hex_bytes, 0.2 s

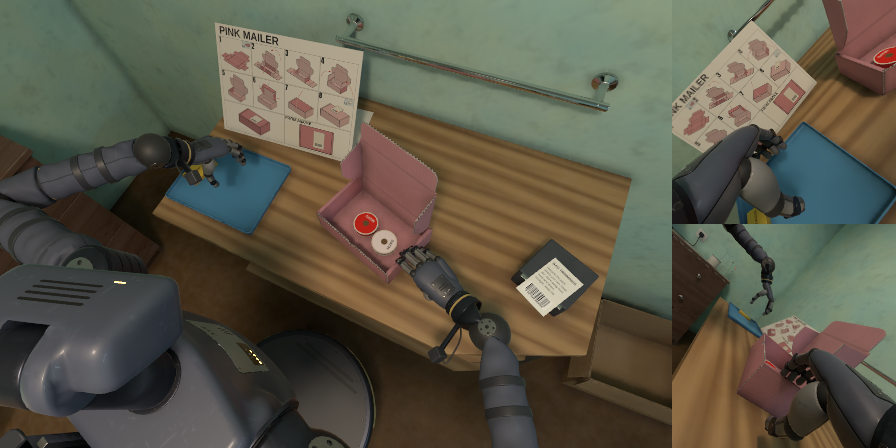R 64 879 278, -30 81 50, -54 -58 62, 60, tips 15 9 125, 21 84 125, 4 84 125, -13 85 122, -27 87 109. L -381 826 550, 0 100 0, -68 0 -73, 71, tips 15 -4 125, 21 -90 126, 4 -90 125, -13 -91 122, -28 -92 108. Base. Camera 945, -11 90 42, 99 12 0

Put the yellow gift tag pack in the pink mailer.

80080080080080080085E8008008008008008008008008008008008008008008005E28EA82A7F38137B141D800800800800800800800800800800800800800800800800800800
